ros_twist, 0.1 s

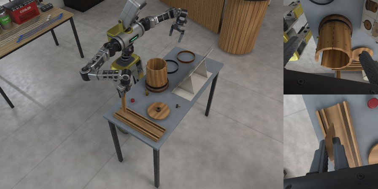R 326 -397 248, -20 -10 -98, 3 99 -10, 11. L 336 262 382, -11 -32 -94, 95 -31 0, 110. Base. Camera 1235 -1187 1499, -46 51 -73, 78 63 -6

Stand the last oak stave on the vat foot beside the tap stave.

right_twist: {linear: {x: -0.082, y: 0.272, z: 0.014}, angular: {x: -0.24, y: 0.16, z: -0.70}}
right_gripper: {position: 0.000}
left_twist: {linear: {x: 0.000, y: 0.000, z: 0.000}, angular: {x: 0.00, y: 0.00, z: 0.00}}
left_gripper: {position: 0.110}
cmd_vel: {linear: {x: 0.000, y: 0.000}, angular: {z: 0.00}}
